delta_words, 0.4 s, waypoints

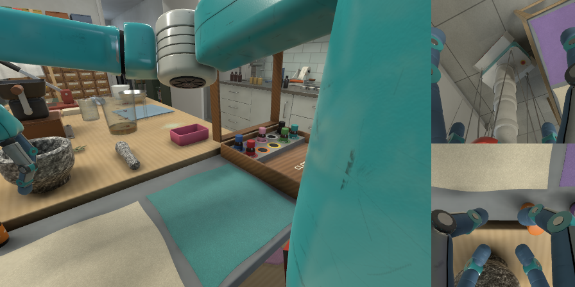R -322 180 243, -1 100 -2, -100 -1 10, 42, tips 0 -28 124, 28 0 124, 0 27 123, -28 0 123. L -378 -17 -250, -1 100 -1, -86 0 52, 126, tips 0 73 123, 73 0 123, 0 -73 123, -73 0 123. Base. Head -60 24. Camera 1151, 0 41 91, 100 0 0

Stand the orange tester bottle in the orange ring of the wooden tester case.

R left 46 down 8 near 14 tipaway 0 open 1t500500500i500500500m500501500r500500500 L right 0 B500500500
